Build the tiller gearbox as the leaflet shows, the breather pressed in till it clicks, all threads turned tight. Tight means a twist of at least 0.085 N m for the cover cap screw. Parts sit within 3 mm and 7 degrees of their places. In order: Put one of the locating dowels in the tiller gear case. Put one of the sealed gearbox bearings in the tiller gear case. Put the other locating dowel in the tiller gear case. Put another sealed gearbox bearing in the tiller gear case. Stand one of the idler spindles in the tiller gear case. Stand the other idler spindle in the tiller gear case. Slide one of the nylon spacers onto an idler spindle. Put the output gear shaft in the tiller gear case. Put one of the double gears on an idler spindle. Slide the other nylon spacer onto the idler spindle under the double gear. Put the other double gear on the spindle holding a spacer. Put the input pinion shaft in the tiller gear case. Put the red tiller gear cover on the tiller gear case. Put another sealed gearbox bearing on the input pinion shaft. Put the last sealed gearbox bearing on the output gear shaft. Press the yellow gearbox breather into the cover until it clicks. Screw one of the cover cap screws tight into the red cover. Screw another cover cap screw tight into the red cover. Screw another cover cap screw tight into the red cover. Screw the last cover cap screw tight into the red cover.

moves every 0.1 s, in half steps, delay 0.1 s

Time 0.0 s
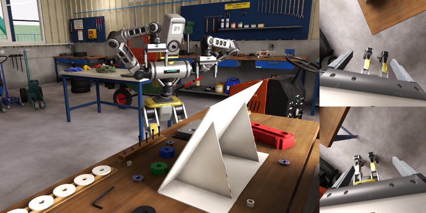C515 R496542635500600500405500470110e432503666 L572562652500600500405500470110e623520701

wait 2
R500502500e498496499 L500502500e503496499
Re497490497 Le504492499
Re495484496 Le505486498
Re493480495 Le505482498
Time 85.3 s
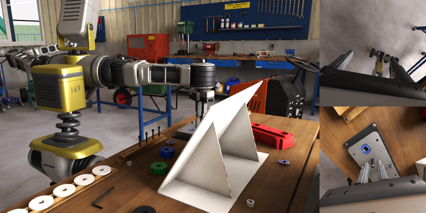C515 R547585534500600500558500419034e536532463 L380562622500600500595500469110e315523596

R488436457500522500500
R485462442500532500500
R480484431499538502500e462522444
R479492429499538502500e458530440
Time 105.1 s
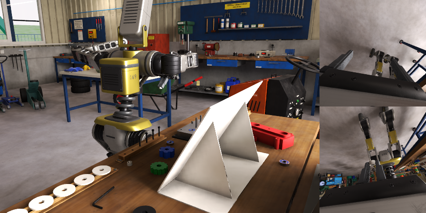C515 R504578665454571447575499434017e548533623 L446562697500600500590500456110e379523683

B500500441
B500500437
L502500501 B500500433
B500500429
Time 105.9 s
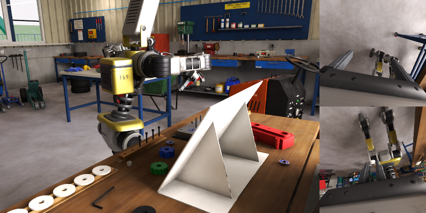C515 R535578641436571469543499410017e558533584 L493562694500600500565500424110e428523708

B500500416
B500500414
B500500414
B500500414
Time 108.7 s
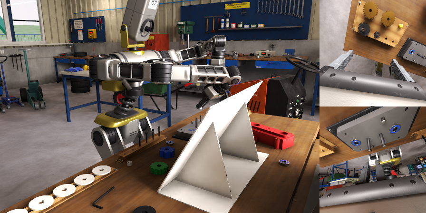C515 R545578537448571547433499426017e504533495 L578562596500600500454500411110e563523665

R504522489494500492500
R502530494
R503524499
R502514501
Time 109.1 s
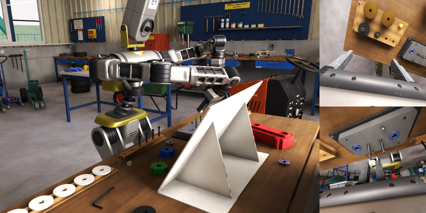C515 R546583535451575545433500426017e503535494 L578562596500600500454500411110e563523665

R500510500
R500510500
R500508500500504500500
R499506502500506500500
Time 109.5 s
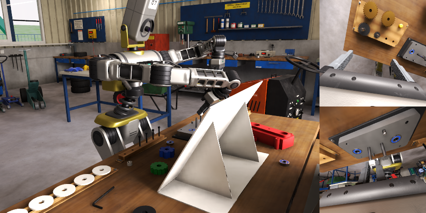C515 R546585535451575545433500426017e503536494 L578562596500600500454500411110e563523665

R500504500500510500500
R500506500500514500500
R500510500500518500500
R501514498498518499500
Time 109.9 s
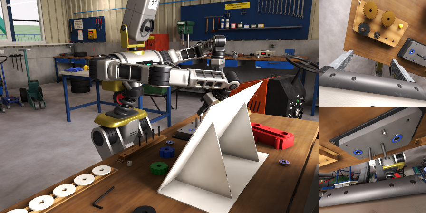C515 R546585536455574549427500432017e501536491 L578562596500600500454500411110e563523665

R501526498498514499500
R501538498498508499500
R499548496496506501500
R499554497
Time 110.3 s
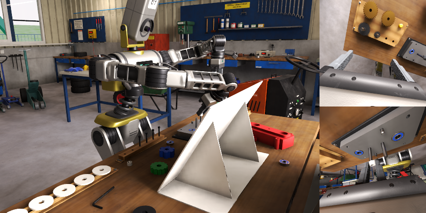C515 R546587536459574554421502438017e499538488 L577562596500600499454500411110e563523665

R498538499
R498524499
R499520497
R499518497
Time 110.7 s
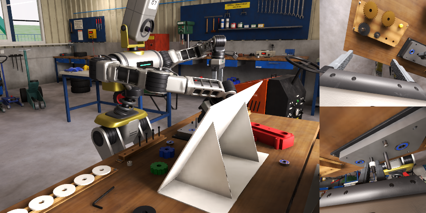C515 R546595536460575553421501439017e500541489 L578562596500600500454500411110e563523665

R497512497
R497508497
hold
hold
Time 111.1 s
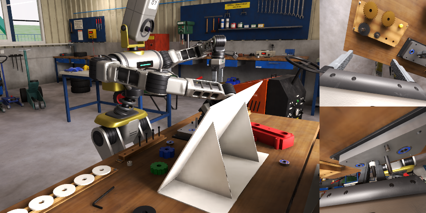C515 R546597536460575553421501439017e500542489 L578562596500600500454500411110e563523665

hold
R497502497499498502510
R497502497499498502507
hold
hold
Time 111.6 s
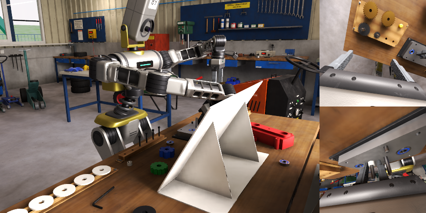C515 R546597535459574553421500439023e500542490 L578562596500600500454500411110e563523665

hold
hold
R500484500 L516506503500498500460
R498464499498500499500 L535512508500494500460
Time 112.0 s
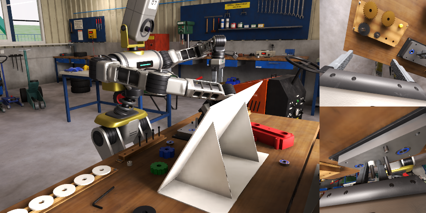C515 R546596535459574553421500439024e500542490 L579562596500600500455500411092e563523665

R492434493497500497500 L563522514500490500460
R481420483495500496500e475444462 L581532518500488500462
R460436458492500493500 L577548517500488500500
R437464437486500491500 L559560513501490498500
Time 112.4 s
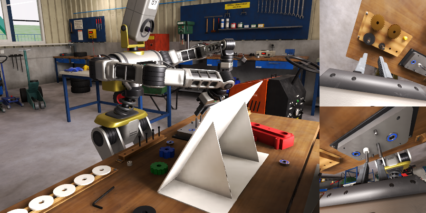C515 R541582531462578549421500439024e494532481 L594569599499600499462499408032e564525664

R426484427483500488500 L534554506
R422492426481500487500 L512542502
R423496424481500487500e407470439 L502526501
R424496422481500487500e405470449 L500514500
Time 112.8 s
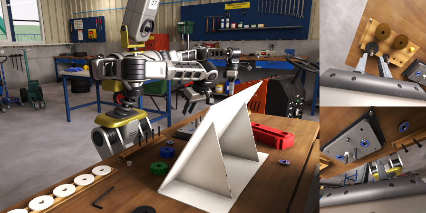C515 R525580515470587538421500439024e475525466 L598579600500600500464500407032e564527664

R424496422483500488500
R423494424483498488500
R423494424481498487500
R423494424481500487500
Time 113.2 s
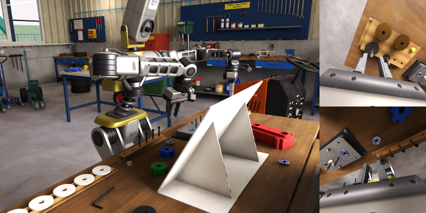C515 R509578499480594526421500439024e453522458 L598579600500600500464500407032e564527664

R423494424481500487500e388494488
R424492422481500487500e384496497
R425492425481500487500
R425494425481500487500
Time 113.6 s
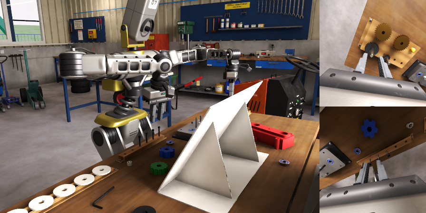C515 R493577482490599513421501439024e428522457 L598579600500600500464500407032e564527664

R428494428483500488500
R434494434484500490500
R450494450486500493500
R468496465491500495500
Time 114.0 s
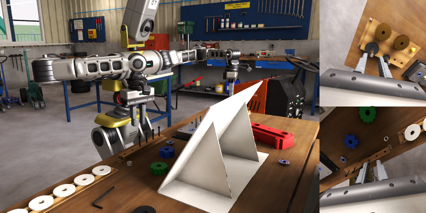C515 R479576469499600502421500439024e408527462 L598579600500600500464500407032e564527664

R481498481494500498500
R491500490
R497500497
R500500500500500500500
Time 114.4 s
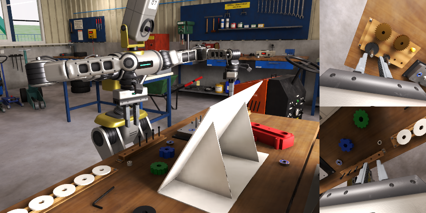C515 R476575466500600499421500439024e404528463 L598579600500600500464500407032e564527664

R500500500
hold
L500502500
L499518502
L498534506
L498542506
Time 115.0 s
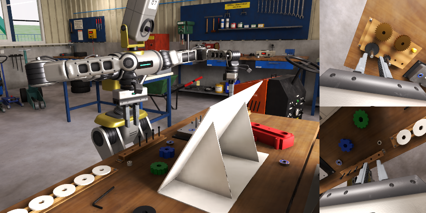C515 R476575466500600499421500439024e404528463 L598583601500600500464500407032e564527664

L499540502
L500530500
L500514500
L500504500
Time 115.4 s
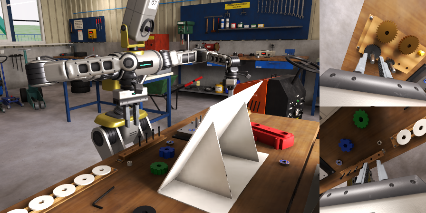C515 R476575466500600499421500439024e404528463 L598589601500600500464500407032e564528664

hold
L500500500500500500468
hold
hold
L500500500
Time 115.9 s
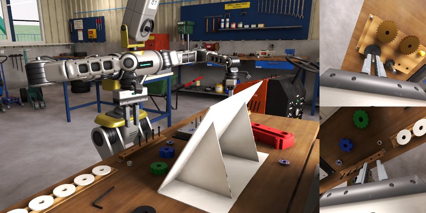C515 R476575466500600499421500439024e404528463 L598589601500600500464500407011e564528664

hold
hold
L500482500
L500460500
L500430500
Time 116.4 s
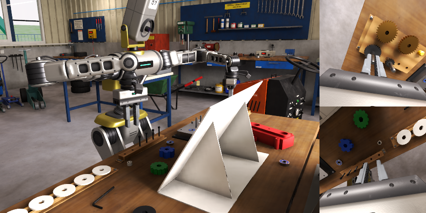C515 R476575466500600499421500439024e404528463 L598586601500600500464500407011e564528665

L497408497500498500500
L486404480500494500500e507472487
L471418462500488500500
L454452439500480500500
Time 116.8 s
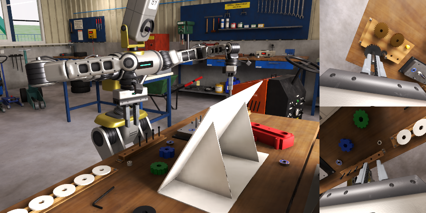C515 R476575466500600499421500439024e404528463 L595567597500600500468500405011e565523662

L441486422500476500500
L435502415500474500500
L435504415500472500500
L433504415499472502500e527466431
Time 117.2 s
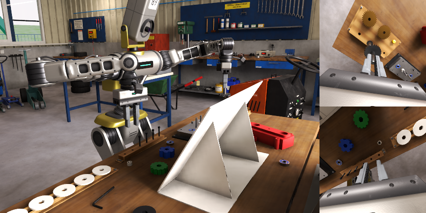C515 R476575466500600499421500439024e404528463 L581566580501600500487500401011e571518651

L433504415499474502500e525466424
L435504415500474500500e521468416
L435506413500472500500e517470411
L435504413498472499500e510472406
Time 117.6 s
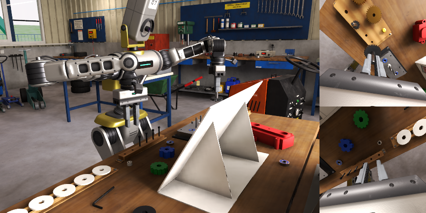C515 R476575466500600499421500439024e404528463 L567567561500600501507501400011e576510633

L435504413498472499500e504474404
L435504415497472501500e497478401
L433504415499472502500e489480399
L433504415500474500500e483484398
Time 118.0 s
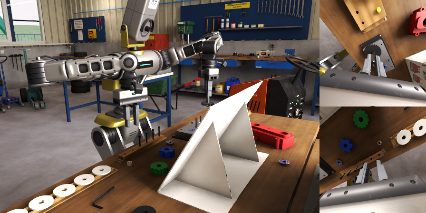C515 R476575466500600499421500439024e404528463 L553568543500600501528501404011e575505611

L435504413498474499500e475486398
L435504413498472499500e469490402
L438510418498474499500e463496406
L449532433498478499500e468508423
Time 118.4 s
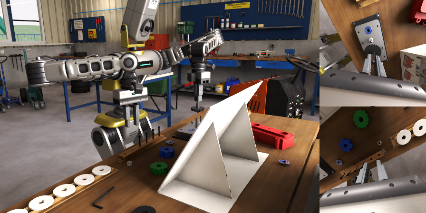C515 R476575466500600499421500439024e404528463 L539570525500600500546500411011e569503589

L465554454499484502500e478522441
L483556477499492502500
L496544492
L502524501
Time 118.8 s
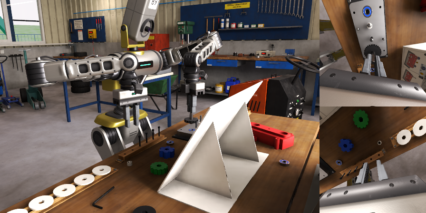C515 R476575466500600499421500439024e404528463 L534581518500600500553500415011e566508581

L502512501
hold
hold
hold
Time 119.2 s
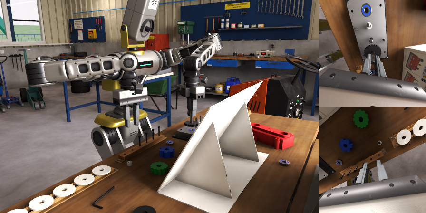C515 R476575466500600499421500439024e404528463 L534583518500600500552500415011e566509580

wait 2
L502504501
L503510499501500498500
L503512499
L501510498
L500508500500494500500
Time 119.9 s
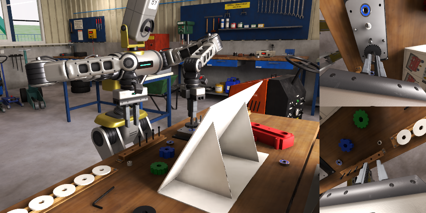C515 R476575466500600499421500439024e404528463 L535585518501600500552500415011e566510580

L500506500500488500500
L500504500498478499500
L498502499498470499500
L499504502500468500500
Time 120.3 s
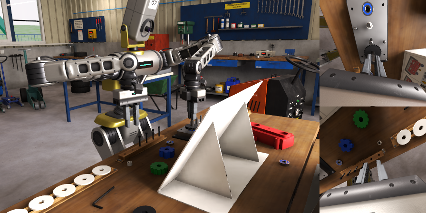C515 R476575466500600499421500439024e404528463 L535586518501600500563499422011e566510579

L500506500500470500500
L500506500500476500500
L500504500500484500500
L500502500500490500500
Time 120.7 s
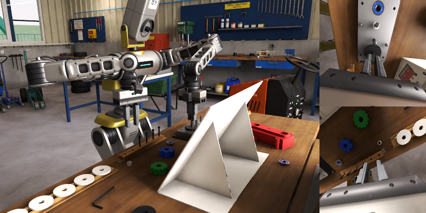C515 R476575466500600499421500439024e404528463 L535588518501600500577499437011e566510579

hold
hold
L500500500500502500513
hold
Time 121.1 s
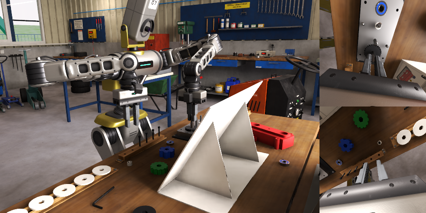C515 R476575466500600499421500439024e404528463 L535588518501600500579499438011e566510579

hold
hold
L500498500
L500484500
L501462503500498500540
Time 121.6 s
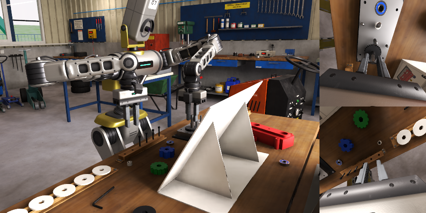C515 R476575466500600499421500439024e404528463 L535588518501600500578500438024e566510579

L509436510500498500540
L522422521500498500540
L547444542500494500500e518468562
L567476562500492500500
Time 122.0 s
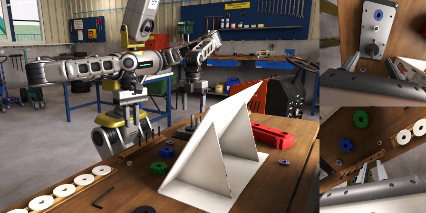C515 R476575466500600499421500439024e404528463 L538574521501600500579499439076e568503588

L578498572500492500500
L582506574502492501500
L580508573502490501500
L580508573500490500500
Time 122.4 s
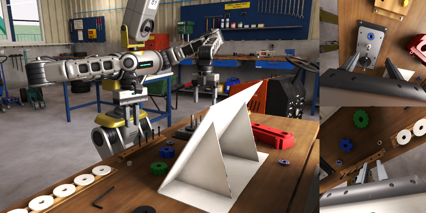C515 R476575466500600499421500439024e404528463 L555573537500600500583499444076e575505607

L580506573500490500500e512512587
L580506573502490501500e505512582
L580506573501492498500e500516578
L580506573501492498500e497520573
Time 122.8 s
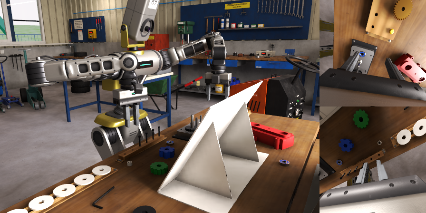C515 R476575466500600499421500439024e404528463 L572575552500600500587500451076e576508626

L580506573500490500500e495520568
L581506571500490500500
L580506573503490499500
L580506573503490499500
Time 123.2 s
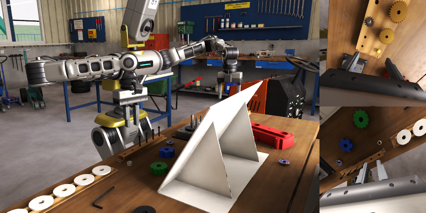C515 R476575466500600499421500439024e404528463 L590576568500600499590500457076e575513640

L580508573500490500500
L578510572500492500500
L569526563501492498500
L557540550501494498500e498516512
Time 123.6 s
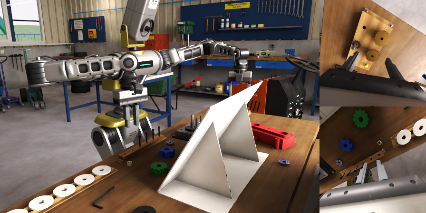C515 R476575466500600499421500439024e404528463 L607578584500600500593500463076e573518648

L534546529500496500500e501512503
L513540511e503508497
L502526501
L499514497
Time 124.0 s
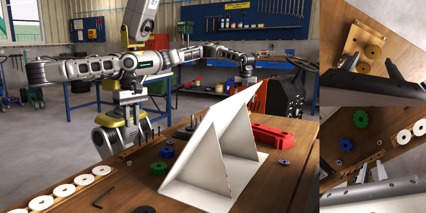C515 R476575466500600499421500439024e404528463 L613587589500600500594500465076e573520648

hold
hold
hold
hold
hold
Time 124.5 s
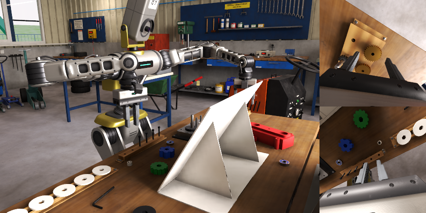C515 R476575466500600499421500439024e404528463 L612588589500600500594500465076e573520648

hold
L502514501
L502528501
L500534500502500501500
L500532500
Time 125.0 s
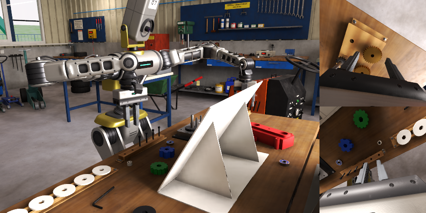C515 R476575466500600499421500439024e404528463 L613593589500600500594500465076e574521647

L500520500
L500510500
L500504500
hold
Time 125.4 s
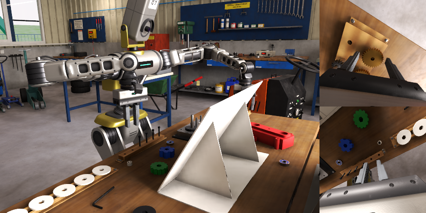C515 R476575466500600499421500439024e404528463 L613596589500600501594500465076e574522647

hold
L500498500500500500460
L500498500500500500460
L500500500500500500460
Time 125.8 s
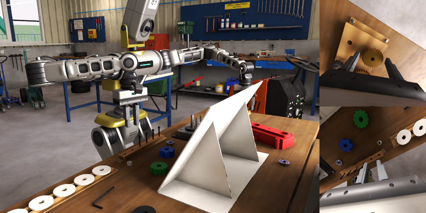C515 R476575466500600499421500439024e404528463 L613596589500600501594500465054e574522647

L500500500500500500490
L500500500500500500490
L500500500500500500490
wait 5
L500480500
L499458497
L486434486
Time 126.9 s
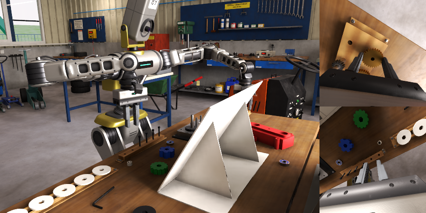C515 R476575466500600499421500439024e404528463 L613594589500600500594500465054e574521647

L469426474
L447442453
L428466439500498500500e504474476
L419482429e508474465
